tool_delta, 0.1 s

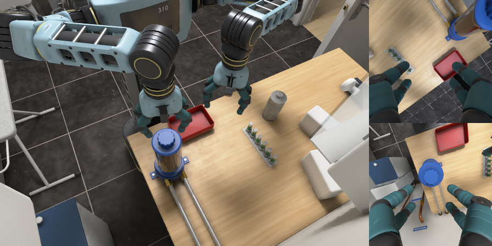R -45 514 306, 0 100 0, 98 0 19, 57, tips 19 -37 131, 19 37 131, -19 37 131, -19 -37 131. L 115 579 416, -4 99 -15, -97 0 23, 74, tips 19 45 131, 19 -45 131, -19 -45 131, -19 45 131. Base. Camera 830, 0 86 52, 100 -1 0

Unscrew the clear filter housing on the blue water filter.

R508501532500500510484t500506500i500491499m500491499r500509499 L500500500500500500501t500500500i500500500m500500500r500500500 B500500500
